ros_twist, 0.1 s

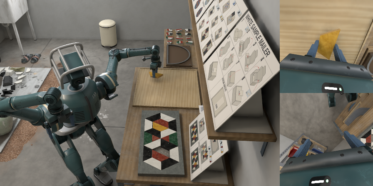R 320 -266 1161, 0 0 -100, 0 100 0, 110. L 57 658 910, -2 0 -100, -46 89 1, 48. Base. Camera 1299 -648 2130, -58 53 -61, 69 72 -3

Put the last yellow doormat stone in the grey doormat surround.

right_twist: {linear: {x: 0.000, y: 0.000, z: 0.000}, angular: {x: 0.00, y: 0.00, z: 0.00}}
right_gripper: {position: 0.110}
left_twist: {linear: {x: 0.200, y: -0.182, z: 0.011}, angular: {x: -0.02, y: -0.02, z: -1.30}}
left_gripper: {position: 0.039}
cmd_vel: {linear: {x: 0.000, y: 0.000}, angular: {z: 0.00}}
